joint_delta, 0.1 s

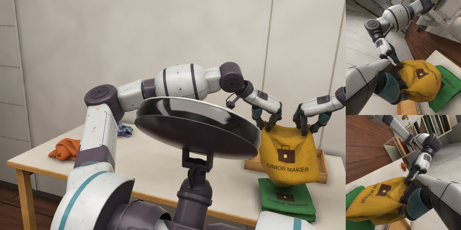R joints 132 53 -62 92 117 -75 -63, 793 -209 1113, 45 17 -88, -15 98 11, 0, tips 21 44 154, 31 62 155, 6 65 154. L joints 149 34 -84 102 92 -55 -13, 772 -74 1113, 49 -4 -87, -15 98 -13, 0, tips 21 -43 155, 29 -63 155, 5 -63 155. Torso joints 235. Base. Camera -375 -182 1487, 88 37 -30, 40 -92 3

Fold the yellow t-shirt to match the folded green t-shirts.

R516481480504481525530500t503523492i498486494m500494497 L496521504483539496434500t502476492i499516494m501506497 T499 B500500500
